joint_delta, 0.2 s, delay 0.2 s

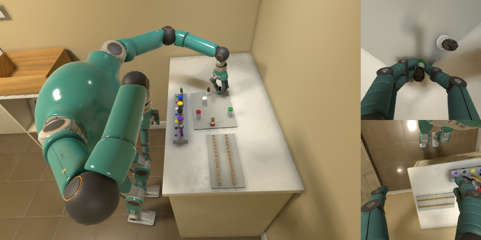R joints 116 72 -66 137 120 -90 3, 278 -142 1078, 0 0 -100, 0 100 0, 126, tips 0 -75 146, 12 74 147, -12 74 147. L joints 71 69 -63 77 86 -80 -19, 537 394 834, 0 1 -100, -74 68 0, 10, tips 0 15 145, 12 -13 146, -12 -12 146. Torso joints 460. Base. Camera 468 -575 1670, -12 65 -75, 99 10 -7

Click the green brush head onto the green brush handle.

R499500499501499501500500 L527564509589536463538490t500487495i500509497m500510496 B500500500
